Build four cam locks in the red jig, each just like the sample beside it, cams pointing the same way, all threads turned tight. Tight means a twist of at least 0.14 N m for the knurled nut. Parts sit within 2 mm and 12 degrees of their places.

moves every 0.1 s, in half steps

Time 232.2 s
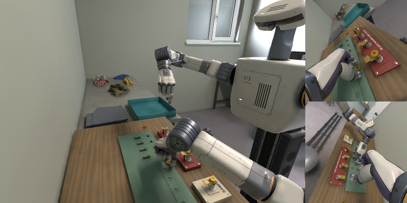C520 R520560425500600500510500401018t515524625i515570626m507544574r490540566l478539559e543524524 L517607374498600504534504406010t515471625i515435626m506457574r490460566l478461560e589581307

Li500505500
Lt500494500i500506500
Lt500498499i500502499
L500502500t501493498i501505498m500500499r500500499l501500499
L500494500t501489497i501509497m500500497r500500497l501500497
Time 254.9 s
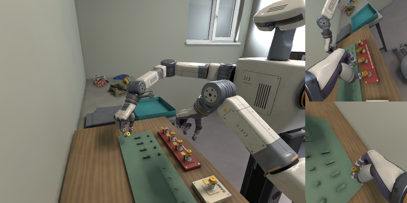C520 R472596408510598485442493419007t515530624i516560626m506544569r490541561l479540555e526535502 L536580380500600500554500416018t515477624i516430626m506457574r490460566l478461560e588574302

R491504510461512446500
R493510509459512445500
R495514505459512445500e502554492
R495518505461510448500
R495516503465510453500
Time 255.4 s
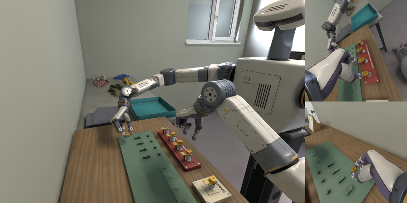C520 R471599409548574452432497427007t515530624i516560626m506544569r490541561l479540555e526549501 L536580380500600500554500416018t515477624i516430626m506457574r490460566l478461560e588573302

R497518503470508459500
R499514502479506471500e502546484
R499516502488504482500e505538489
R500522500e505534489
R500532500499500498500t502505499m500500499e504532487
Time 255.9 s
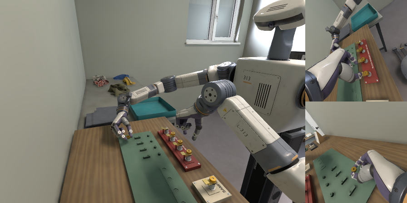C520 R471603409558557442429500430007t515530624i516560626m506544569r490541561l479540555e527560498 L536580380500600500554500416018t515477624i516430626m506457574r490460566l478461560e588573302

R500530500
R500524500
R500512500
hold
hold
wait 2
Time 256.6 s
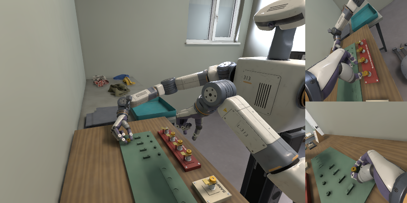C520 R471606409557557442429500430007t516530624i516560626m506544568r490541561l479540555e528563496 L536580380500600500554500416018t515477624i516430626m506457574r490460566l478461560e588573302

R500506500t500506499i501493498m500500499r500501499l500500499
R500510500
R502512501500500500500r500501498
R502512501m500500499
R502514501498500499500
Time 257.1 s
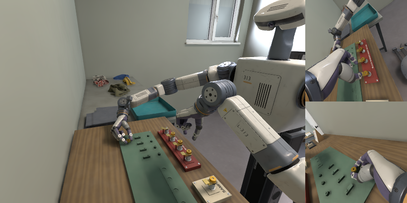C520 R471607409557558442429499430007t516530624i516559626m506544567r490542559l480540554e528563496 L536580380500600500554500416018t515477624i516430626m506457574r490460566l478461560e588573302

R502516501
R504518501
R504518501499500498500
R504518501
hold
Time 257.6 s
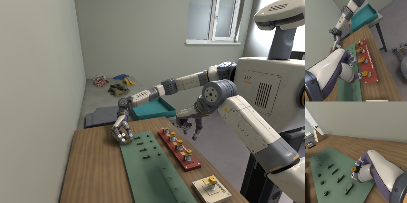C520 R471607409555559441429496430007t516530624i516559626m507544567r491542559l480540553e528564496 L536580380500600500554500416018t515477624i516430626m506457574r490460566l478461560e588573302

hold
R504518501500500494500t500503499i500497499l499500500
R504516501t499500500i500499500l500500501
R504508501t500498500i500502500l500500501
R504498501t501496500i500504500l500500501
R504478501t500490500i499513499m500500502r500499502l500500502
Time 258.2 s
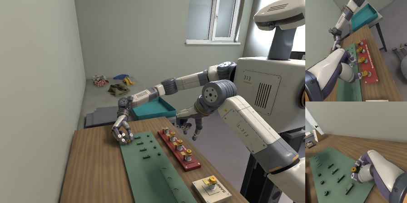C520 R471607409556559442429497430010t516528624i516561626m507544567r491542559l480540553e528564497 L536580380500600500554500416018t515477624i516430626m506457574r490460566l478461560e588573302

R502458501i499513499m500499503r500500502l499499504
R500450500t499496500i499508500m500499505r500500502l500499504
R500462500i500502500m500500505r499500502l500500504
R500480500l500500502
Rt500501500r500500502l500500502
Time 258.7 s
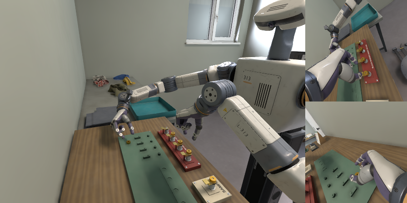C520 R471598409557558441429498430022t515521625i515573625m507544573r490541563l479539558e528560499 L536580380500600500554500416018t515477624i516430626m506457574r490460566l478461560e588573302

Rm500500501r500500502
Rr500500502
hold
Rr500499501
R500500500r500499501
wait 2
R501494498500494506500t500504499i500497499
R501490498503486513500t500513498i501488498m500500498r500500498l500500498
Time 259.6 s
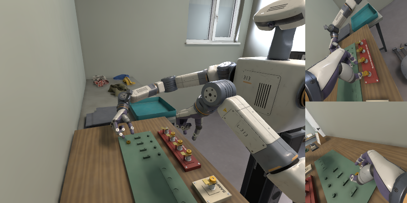C520 R472598409557558442430497429021t515522624i515572625m507543574r490540566l479539560e528560499 L536580380500600500554500416018t515477624i516430626m506457574r490460566l478461560e588573302

R501492496505474526500t500505499i500495499m499500500r500499500l500500499
R501496496508464538500t501513497i502487497m500500498r500500498l500500498
R504502495511456544500t500494501i499505501m500500502r500500501l500500501e479478465
R504504495511452544500
R504506495510452546500r500500502
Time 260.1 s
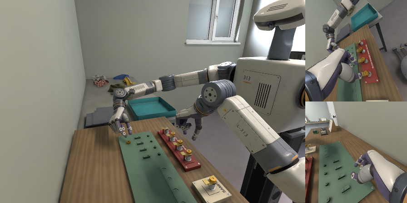C520 R472598409550578464458485410013t515527624i515567625m506543574r490540565l478539559e524556491 L536580380500600500554500416018t515477624i516430626m506457574r490460566l478461560e588573302

R505508495510452546500
R505506495510452546500
R505508495512450547500
R505508495512452547500
R507508496510452546500
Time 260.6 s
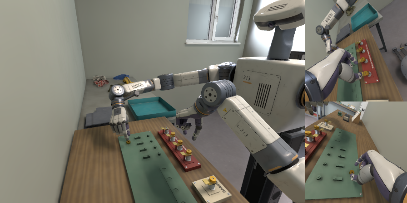C520 R472601408524596488505486401018t515524624i515569625m506543575r490540566l478539559e521553485 L536580380500600500554500416018t515477624i516430626m506457574r490460566l478461560e588573302

R507510498507458541500
R504510499507466533500e499490502
R504514499505478520500e499490502
R502516499504490509500
R500520500501496502500
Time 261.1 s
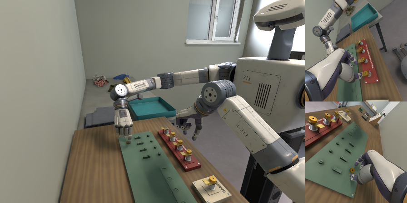C520 R473604408502600497533496406018t515524624i515569625m506543575r490540566l478539559e521551485 L536580380500600500554500416018t515477624i516430626m506457574r490460566l478461560e588573302

R500520500
R500516500
hold
hold
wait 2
R500504500499500502500t500505500i500496500
